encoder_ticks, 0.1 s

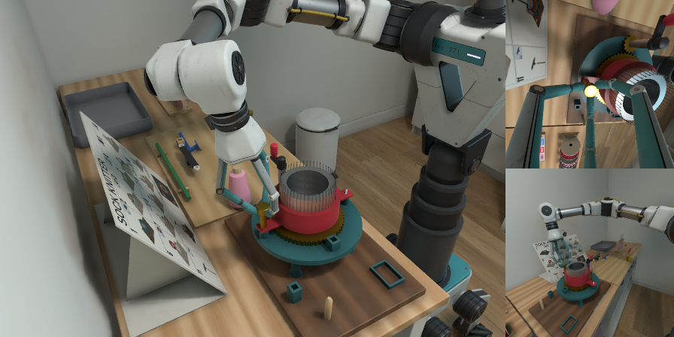R joints 115 20 -110 71 -60 91 71, 576 -19 159, -22 3 -98, -88 43 21, 20, tips 0 -16 199, 16 7 200, -13 9 199. Torso joints 254. Base. Camera 863 452 648, -41 -70 -58, -85 53 -5
3358,2277,795,2853,1370,3080,2859,20,0,-16,199,16,7,200,-13,9,199,254,0,0,2048

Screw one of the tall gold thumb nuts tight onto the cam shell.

3358,2277,795,2852,1372,3082,2863,5,0,-7,196,0,2,194,-2,-2,194,254,0,0,2048
